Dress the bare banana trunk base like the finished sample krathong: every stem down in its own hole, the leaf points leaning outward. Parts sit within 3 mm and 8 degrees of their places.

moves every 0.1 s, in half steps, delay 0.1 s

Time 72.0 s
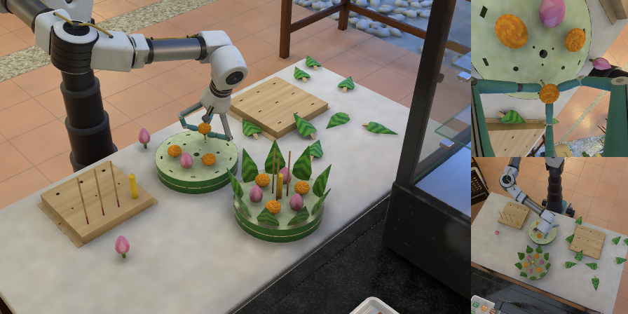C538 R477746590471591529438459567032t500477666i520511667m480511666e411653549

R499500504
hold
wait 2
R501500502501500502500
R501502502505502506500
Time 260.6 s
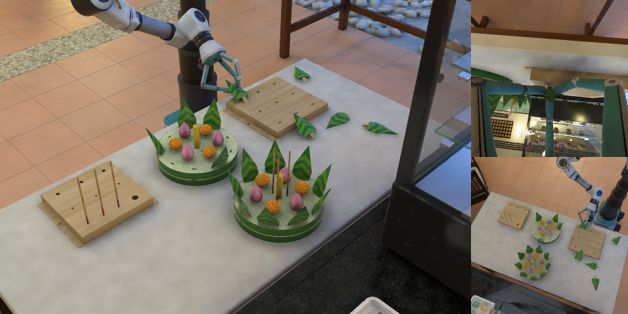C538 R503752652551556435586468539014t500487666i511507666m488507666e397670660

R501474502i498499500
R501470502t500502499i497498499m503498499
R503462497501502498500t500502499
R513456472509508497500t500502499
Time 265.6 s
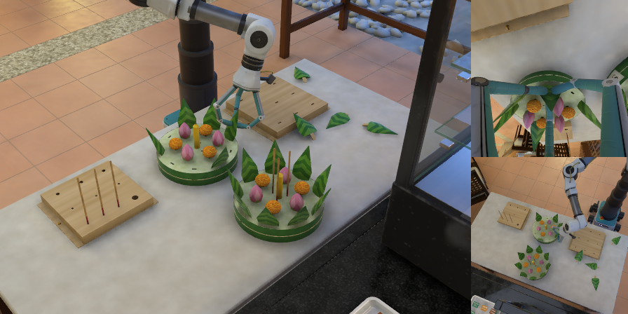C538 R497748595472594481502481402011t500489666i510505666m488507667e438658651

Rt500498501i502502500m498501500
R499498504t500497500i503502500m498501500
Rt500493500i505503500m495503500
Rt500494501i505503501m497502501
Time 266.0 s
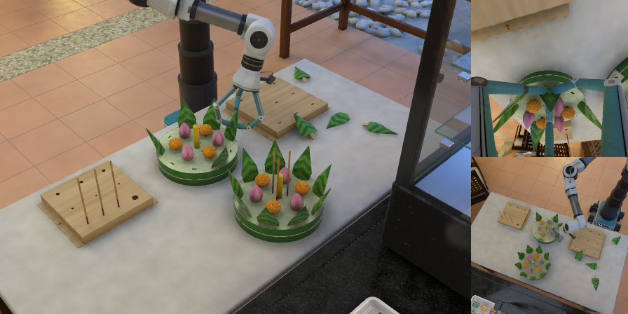C538 R497748595472594481502481402017t500486666i512507666m485508667e438658651

Rt500496501
Rt500498501
hold
hold
R508470507t500502500i499499500m502499499
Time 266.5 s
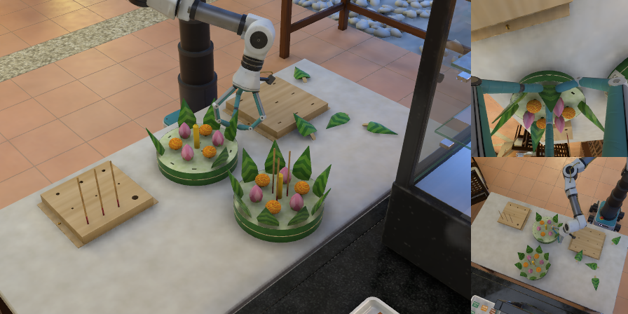C538 R497748595472594481502481402026t500480668i517510667m483510668e438658651

R516444515t500504498i496497498m505497497
R533420529502494499500t500501499i499499499m502499499
R546418548506486500500t500500501i500500501m500500501e511466493
R561442569513474500500e522476496
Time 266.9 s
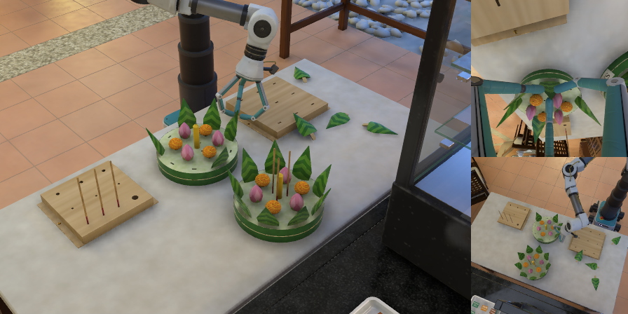C538 R502737599473595481505482402021t500482667i515508666m485508667e438654650

R569476588517462499500i501501501e523490501
R572504599519456500500e525506506
R571512603518454497500e527512506
R573516604518454497500e529514509
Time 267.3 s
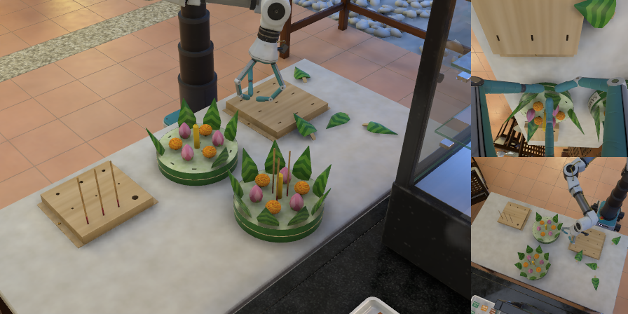C538 R514735615478596485529492405022t500482668i516509668m485509668e442654651

R573516604518454495500e533514510
R573518604518454495500e536514511
R573518604516452495500
R573520602514452494500
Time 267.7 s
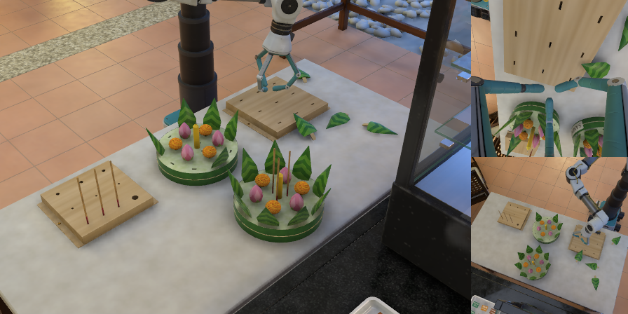C538 R527739633484598490555500416022t500482668i516509668m485509668e448656652

R573520602512454493500
R573522602512456493500
R573526604513456491500e546518520
R573530604511456491500
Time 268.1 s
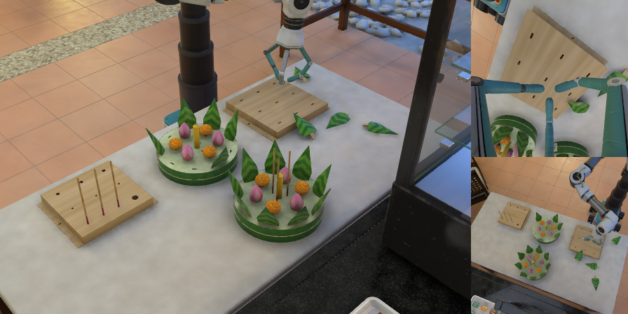C538 R540743651490599494576503435022t500482668i516509668m485509668e456660656

R573532604511456491500
R571538603509456492500
R571544603509458492500
R563552601507462492500
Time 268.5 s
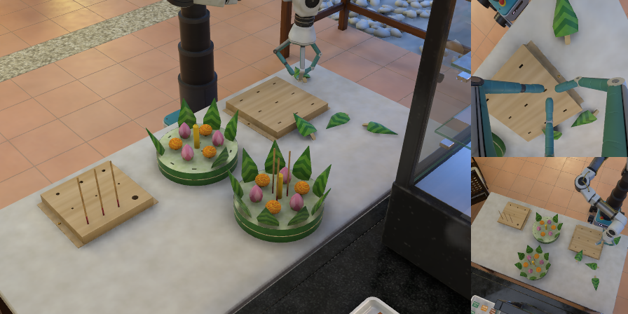C538 R553750669496600498590503457022t500482668i516509668m485509668e466664662

R557556595505468491500e545532537
R535558578504478495500
R517552555501488496500
R503534532
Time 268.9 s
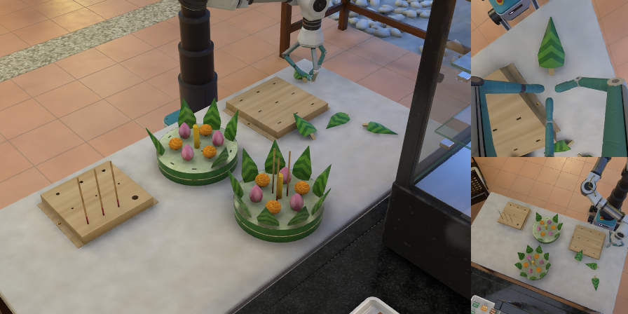C538 R561760683499600500596501472022t500482668i516509668m485509668e473670668

hold
R501502504
hold
hold
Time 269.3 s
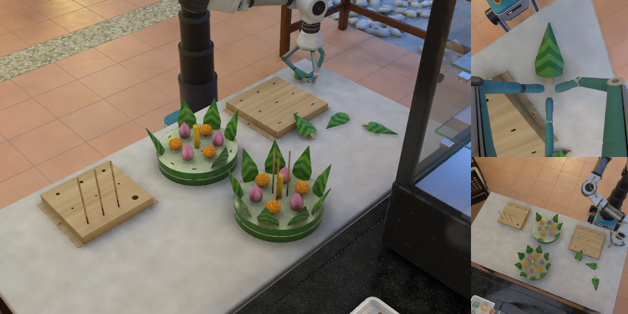C538 R561763685500600500596500472022t500482668i516509668m485509668e473671668

R499498504
R498502506
R498506506
R498510508
R498510508
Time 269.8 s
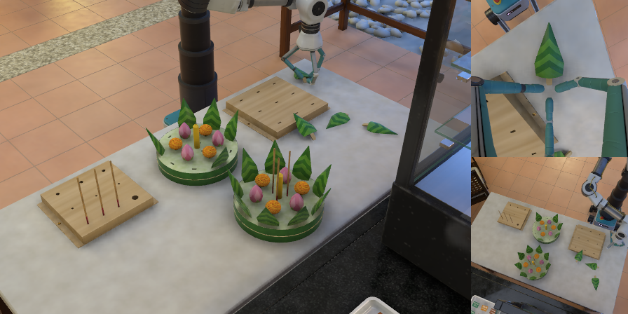C538 R561763685500600500596500472022t500482668i516509668m485509668e472672669

R497510510
R499510510
R499510510
R500508508
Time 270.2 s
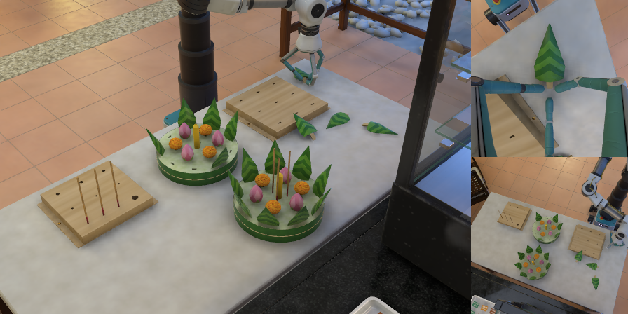C538 R560766687500600500596500472022t500482668i516509668m485509668e472673669

R498506508
R498506506
R498504506
R501504504
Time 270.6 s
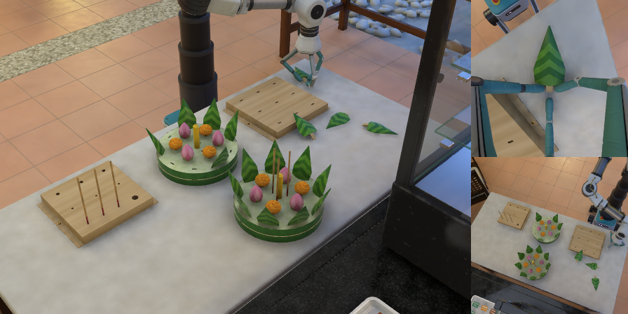C538 R560767687500600500596500472022t500482668i516509668m485509668e472674670

R501504504
hold
R499498502
Rt500499500
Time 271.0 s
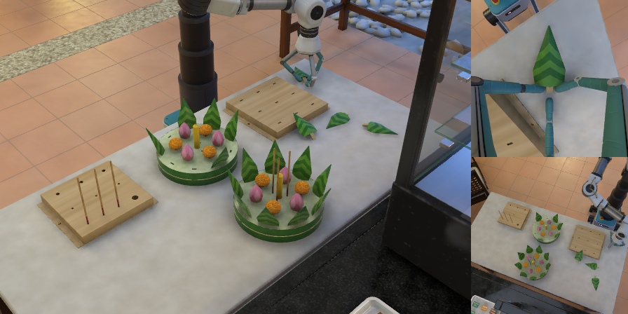C538 R560768688500600500596500472022t500483667i516509668m485509668e472674670

hold
hold
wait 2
Rt500502500i498499500m502499500
Rt500505500i496497500m504498500
